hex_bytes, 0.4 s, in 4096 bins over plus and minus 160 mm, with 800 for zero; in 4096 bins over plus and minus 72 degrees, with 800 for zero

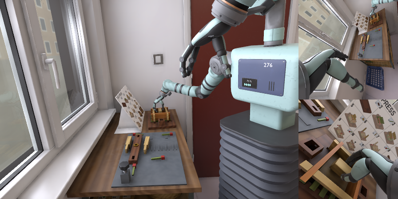R 45 464 1348, 13 99 -4, -99 13 -2, 32, tips 8 17 104, 18 61 105, 3 61 105. L 123 63 418, 0 100 0, 72 0 -70, 81, tips 13 10 103, 18 -89 104, 3 -90 105. Base. Camera 557, -2 27 96, 100 8 0

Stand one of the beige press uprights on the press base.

87A7EE6D57FF7F57629288417ED8017FE8187FE80181B7FF800800800800800800000800800800800800800800800800800800800
